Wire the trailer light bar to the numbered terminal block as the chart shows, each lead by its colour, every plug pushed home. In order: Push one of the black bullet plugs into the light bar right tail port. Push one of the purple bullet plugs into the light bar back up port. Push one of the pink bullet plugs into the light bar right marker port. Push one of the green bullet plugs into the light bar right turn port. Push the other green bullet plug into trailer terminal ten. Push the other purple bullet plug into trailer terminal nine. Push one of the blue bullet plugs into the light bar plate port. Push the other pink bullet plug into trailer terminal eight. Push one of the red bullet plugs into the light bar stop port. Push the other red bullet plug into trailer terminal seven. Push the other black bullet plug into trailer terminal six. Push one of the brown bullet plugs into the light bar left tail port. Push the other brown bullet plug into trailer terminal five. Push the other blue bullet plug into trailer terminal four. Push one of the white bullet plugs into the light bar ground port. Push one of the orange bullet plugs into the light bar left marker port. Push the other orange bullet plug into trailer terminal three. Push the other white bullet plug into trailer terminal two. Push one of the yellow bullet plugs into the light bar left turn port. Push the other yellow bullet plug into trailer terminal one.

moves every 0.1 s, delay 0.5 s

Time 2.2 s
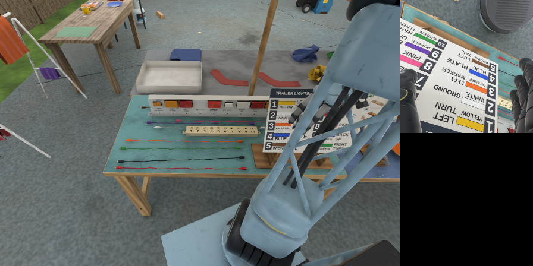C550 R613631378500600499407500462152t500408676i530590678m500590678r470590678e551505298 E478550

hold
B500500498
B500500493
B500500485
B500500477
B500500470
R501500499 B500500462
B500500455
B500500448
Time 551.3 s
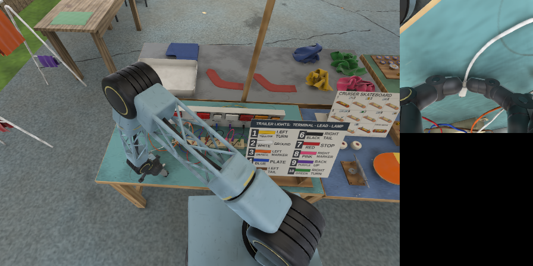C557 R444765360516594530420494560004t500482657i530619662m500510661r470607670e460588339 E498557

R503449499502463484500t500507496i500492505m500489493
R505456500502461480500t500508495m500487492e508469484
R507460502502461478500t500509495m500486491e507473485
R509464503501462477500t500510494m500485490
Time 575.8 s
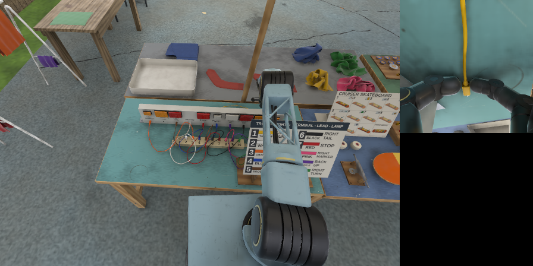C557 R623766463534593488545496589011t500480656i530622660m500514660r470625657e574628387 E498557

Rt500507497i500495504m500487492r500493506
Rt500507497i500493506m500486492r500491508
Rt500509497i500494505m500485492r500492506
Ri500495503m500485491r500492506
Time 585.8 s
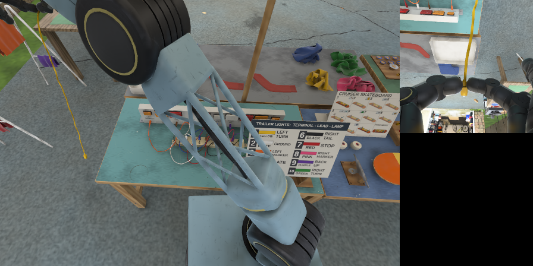C557 R383570398503589545400500505004t500483658i530594676m500510661r470603674e480538315 E498557

R500529500t500505497m500492495
R501534499500500500500m500490495
R501546495499499497500t500506496m500489493
R500556488498498493500t500506497i500499500m500490495
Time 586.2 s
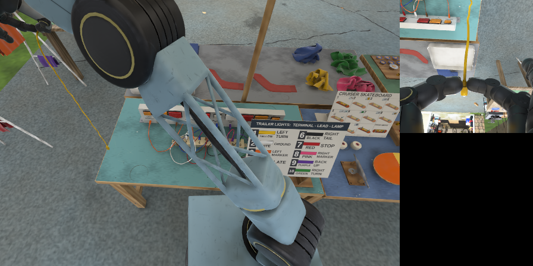C557 R378581393503590543400501505004t500483658i530594676m500510661r470602674e479539315 E498557

R502556471499495491500t500505497m500492495
R507549456501492492500m500491495
R520544452502491492500t500506496m500490494
R532547459503492492500t500507496m500488493
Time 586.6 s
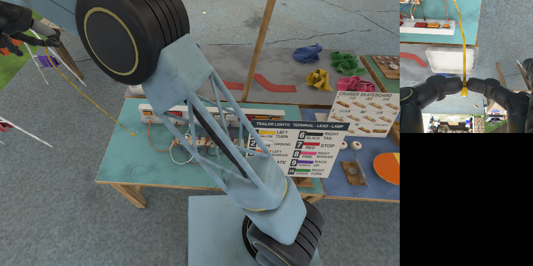C557 R377593393503590543400501505004t500483658i530595676m500510661r470602674e481537315 E498557

R540552473503493492500t500508495m500487492
R543554482503493493500t500509495i500501500m500485491
R546552488503493495500t500510494m500484490
R549551494503494496500e514490499
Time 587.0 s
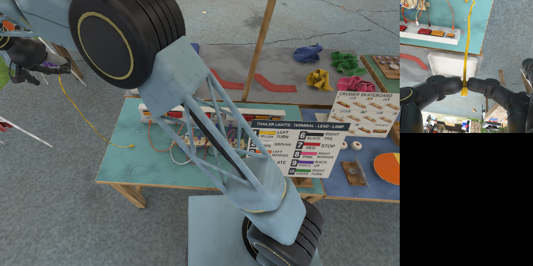C557 R379614383510590543401511499004t500483658i530594676m500510661r470602674e481536312 E498557

R550551503502495498500
R549551510501496500500
R549550516500497502500
R546550519499498504500
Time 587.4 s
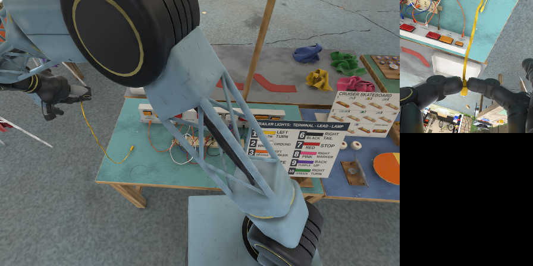C557 R393635371514586548403522489004t500483658i530594676m500510661r470602674e486529306 E498557

R541553525498500506500
R535555530497501507500
R527557534497502508500
R521558536496503509500
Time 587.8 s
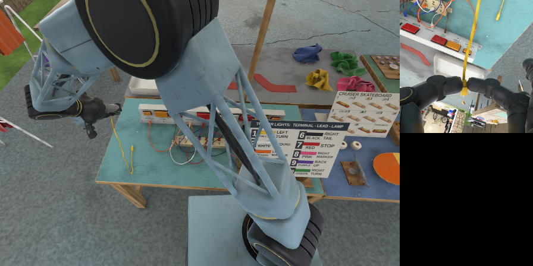C557 R413656371513584553405525483004t500483658i530595676m500510661r470602674e490526306 E498557

R515559538496504511500
R511559540496505511500
R508560539496505511500
R506558537496505511500e473544524
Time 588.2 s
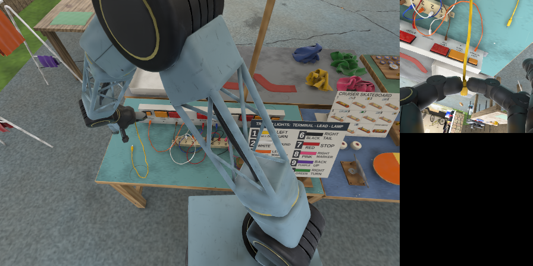C557 R429677380506586551403518482004t500483658i530595676m500510661r470602674e491528312 E498557

R504550530497504509500e473540516
R502539523498503507500e482533515
R500532519499502506500e497528524
R500534520499502506500e511529537
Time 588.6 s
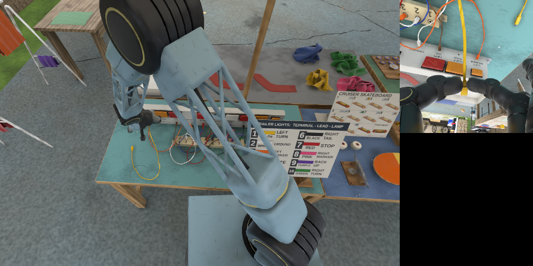C557 R436701395498589546401504487004t500483658i530595676m500510661r470602674e484541324 E498557

R500542525498503506500e521537549
R501551528498504507500e528546557
R500556530498505507500e533554559
R500557532499505507500e532558554
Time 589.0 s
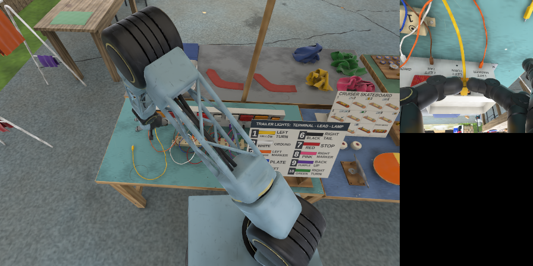C557 R438722407490590542401492493004t500483658i530595676m500510661r470602674e475556333 E498557

R501548530500506505500
R500536525501505504500
R498519515501503502500
R499507508
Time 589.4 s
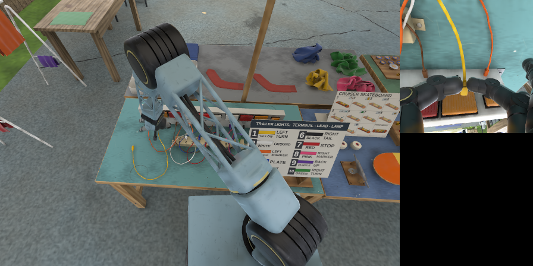C557 R438738415486591540401485498004t500483658i530595676m500510661r470602674e479571349 E498557

hold
Rt500507496i500499500m500487492r500506496
Rt500504497m500492495
hold
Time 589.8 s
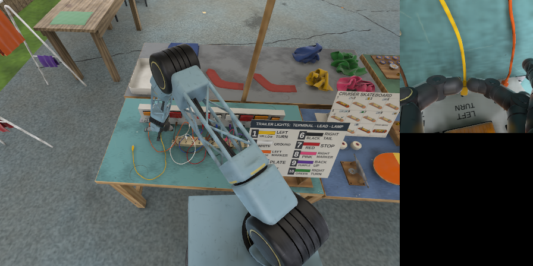C557 R439758426483590539402479506004t500483658i530595676m500510661r470602674e485591363 E498557

hold
hold
R500499501
hold
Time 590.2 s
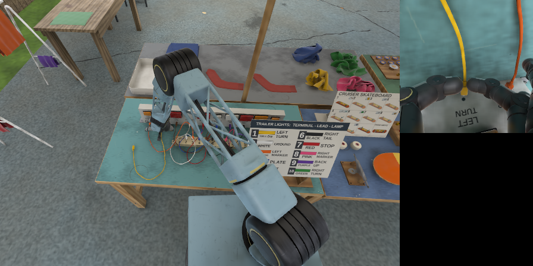C557 R438760428483590540403478507004t500483658i530595676m500510661r470602674e485594364 E498557

hold
hold
R501498503499499501500
R502497506498499501500
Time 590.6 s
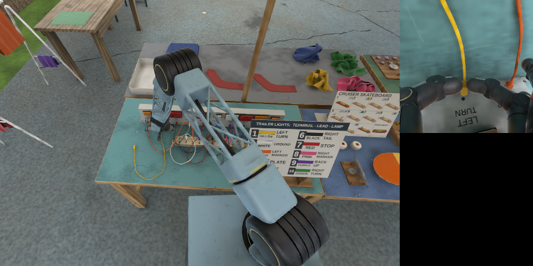C557 R438760428483590540403478507004t500482657i530594676m500510661r470602674e486594364 E498557

R503498508i500501500m500491495
R500500505m500492495
R500502504
R500502505
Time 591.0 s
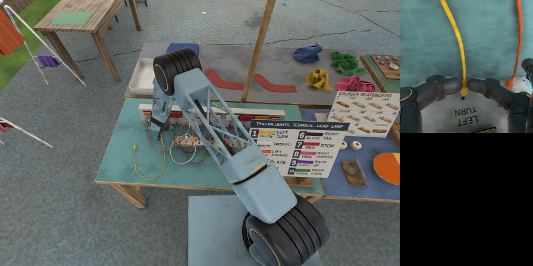C557 R438760428483590540403478507004t500482657i530594676m500510661r470602674e486594364 E498557

hold
Rt500505497m500491495
Rt500506497m500490494
Rt500507496m500488493
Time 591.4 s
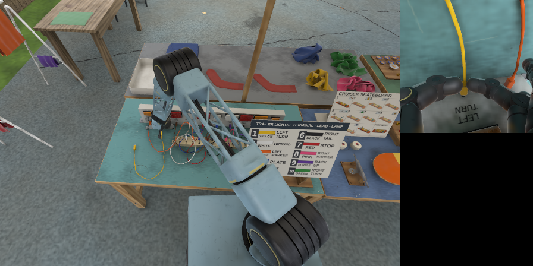C557 R439760431481591538403477506004t500482657i530595676m500510661r470602674e486594364 E498557

Rt500508496m500487492
Rt500509495m500485491
Rt500510495m500484490
R500501503
R500501506
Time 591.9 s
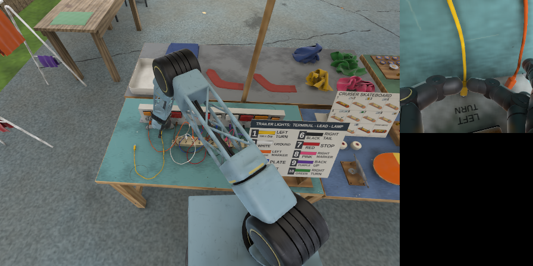C557 R439760432481590538403477506004t500482657i530595676m500510661r470602674e485594364 E498557

R501501507
hold
R501500507
R501500507500501500500
R502501507500498500500
R504501507501495499500
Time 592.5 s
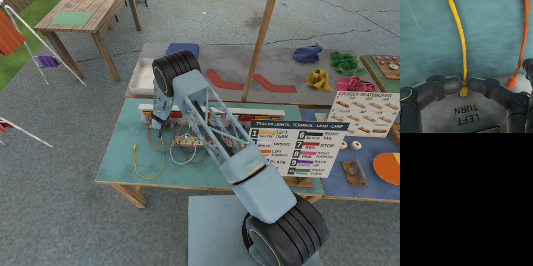C557 R438760432481590538403477505004t500482658i530595676m500510661r470602674e485595364 E498557

R504501506502492499500
R503501506502491500500
R502501506501494500500
R501500507
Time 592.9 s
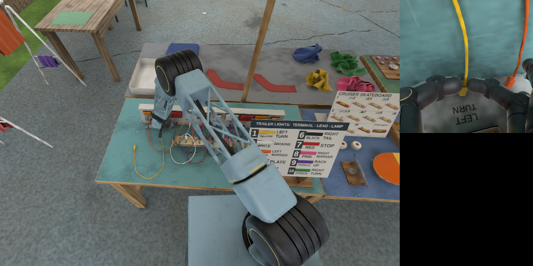C557 R438760433480590538403477503004t500482658i530595676m500510661r470601674e487595366 E498557

R500499507
R500500508
hold
hold
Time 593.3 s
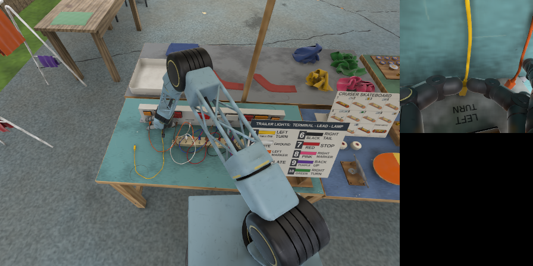C557 R439761433476589538403478492004t500482658i530595676m500510661r470602674e494596370 E498557

hold
R501500505
hold
R500500501500498500500t500509495i500502499m500485490r500509494
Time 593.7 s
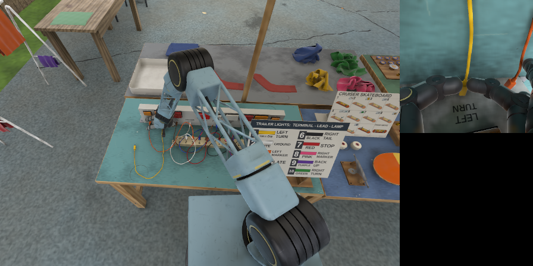C557 R439761434476589538403478492004t500482658i530595676m500510661r470602674e494596370 E498557

R500500501500495500500t500504497i500513494m500494494
R501501501500493500500t500497499i500520488m500507498r500515489
Rt500494500i500524484m500512499r500521484
R500500501t500493502i500518486m500512501
Rt500495501
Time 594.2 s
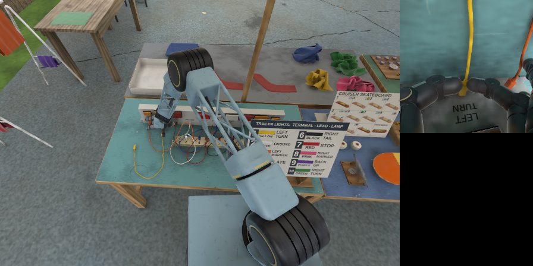C557 R439761434476589538403478491005t500482658i530595676m500510661r470602674e495596371 E498557

Ri500505496m500503500r500505496
Rt500499500r500503497
Rm500499500r500501499
R500500500r500501499
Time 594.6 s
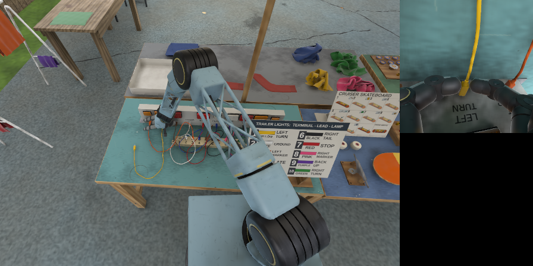C557 R439761434474589536404478485015t500479657i530617663m500518659r470616664e498597372 E498557

hold
hold
R501500500
hold
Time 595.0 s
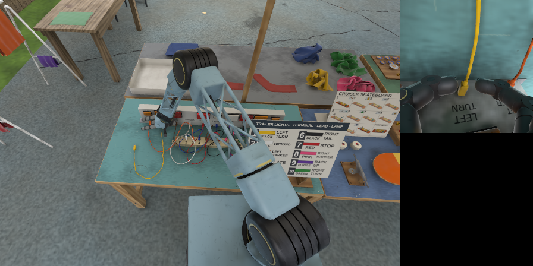C557 R439761434474589536404478485024t500476658i530625657m500523660r470624657e498597372 E498557

hold
R500500499
hold
R500499499
R503488495
R505475490
R504462486499500501500
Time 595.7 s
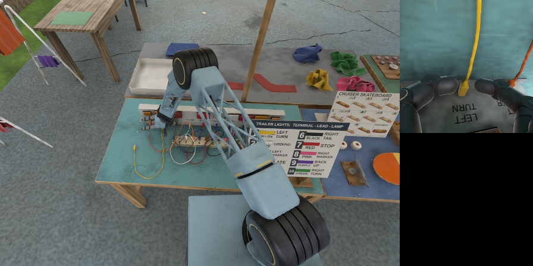C557 R439761434474589536404478485023t500475658i530625657m500522660r470625657e498597372 E498557

R499458484496499502500
R491468482494498503500
R483482479492498503500
R481495478491498504500
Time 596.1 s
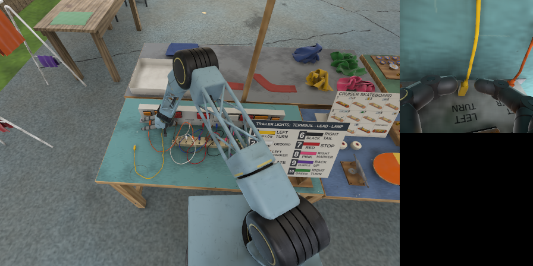C557 R440760433474589536404478485023t500475658i530625657m500522660r470625657e499595372 E498557

R480499480492498506500
R485501482494498507500
R486501483495499508500
R485501483497500509500
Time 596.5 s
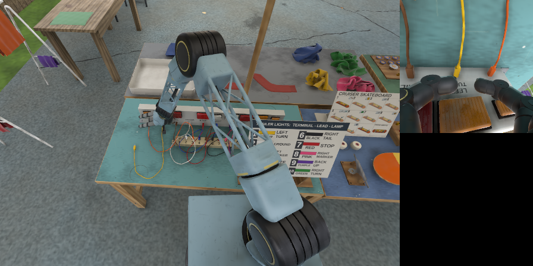C557 R439745428471590533404475485023t500475658i530625657m500522660r470625657e502581369 E498557

R484502483499500508500e543522524
R486501484501500507500e537522520
R485500483502501505500e529522516
R484500483504502503500e520519512
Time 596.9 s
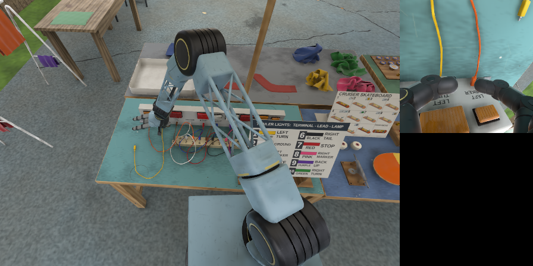C557 R432744419464591523407467485023t500475658i530625657m500522660r470625657e503580369 E498557

R484501483505501501500e506515506
R484501483506501499500e490507499
R483501482507501496500e474500492
R482500482507501493500e460491484
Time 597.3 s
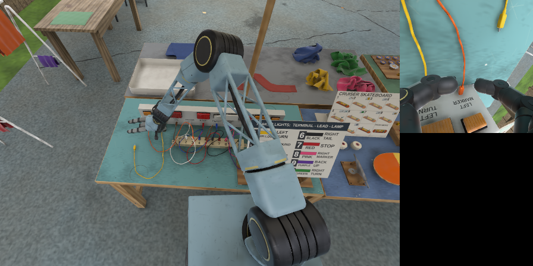C557 R425744412455587521411458486023t500475658i530625657m500522660r470625657e516587376 E498557

R482500481507500490500
R481500481506499488500e445485472
R480500480505499487500e447489471
R480499481502500486500e452492471
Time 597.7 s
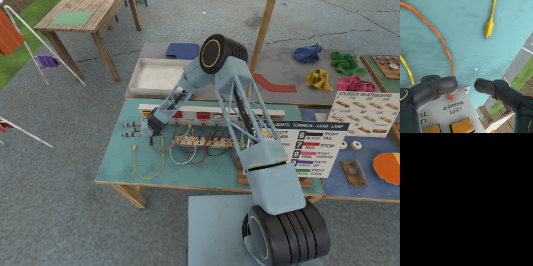C557 R419744405454585527411457485023t500475658i530625657m500522660r470625657e519592379 E498557

R480500479500499486500
R477499478498498487500
R475500476497498487500
R480500480496498490500
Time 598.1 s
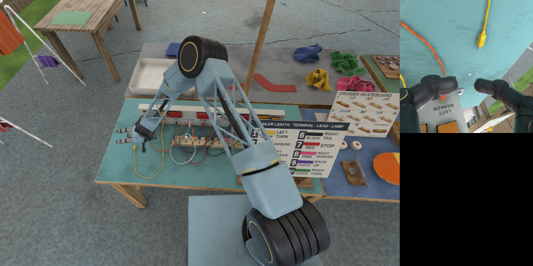C557 R412744398464587535407469481023t500475658i530625657m500522660r470625657e502588371 E498557

R490501488
R499500498499500498500
hold
hold
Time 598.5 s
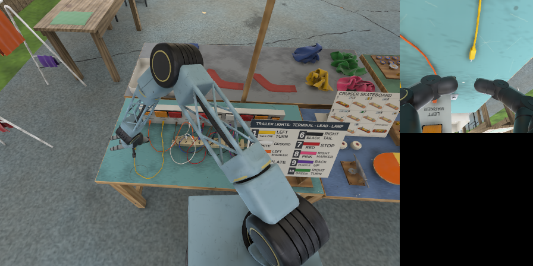C557 R404745390480591536403486479023t500475658i530625657m500522660r470625657e484586360 E498557

R500517501500499500500
R501534502
R501545502500499500500e490535504
R499542503501499501500e491534503
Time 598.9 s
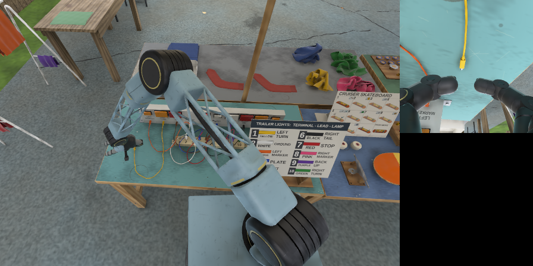C557 R399745385488594532403495478023t500475658i530625657m500522660r470625657e479588357 E498557

R500532506
R500521508
R498509507
hold
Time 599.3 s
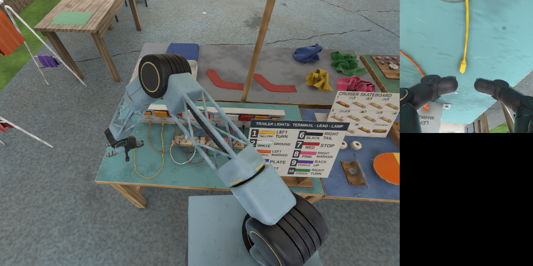C557 R399751385488594532403495477023t500475658i530625657m500522660r470625657e476593358 E498557

hold
hold
R501500500
hold
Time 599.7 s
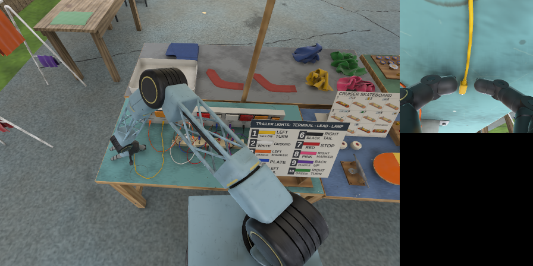C557 R399764387487594532403495476023t500475658i530625657m500522660r470625657e474605359 E498557

R500501501
hold
R500502501
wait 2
R500502501t500503500m500497500
